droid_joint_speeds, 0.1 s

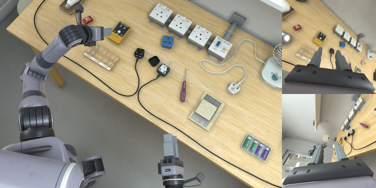R joints 35 -4 -29 95 -106 56 21, 467 124 262, 16 99 -1, 44 -8 -90, 38. L joints -16 52 60 127 45 -103 -123, 312 596 241, 54 45 -72, 83 -43 35, 44. Torso joints 307. Camera 292 -45 1248, 10 33 -94, 98 -21 4

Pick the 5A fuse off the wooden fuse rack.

[0.20, -0.33, 0.02, -0.80, 0.17, -0.13, 0.01, 0.60, -0.14, 0.01, -0.21, -0.40, -0.25, -0.08, 0.20, 0.53, 0.000]
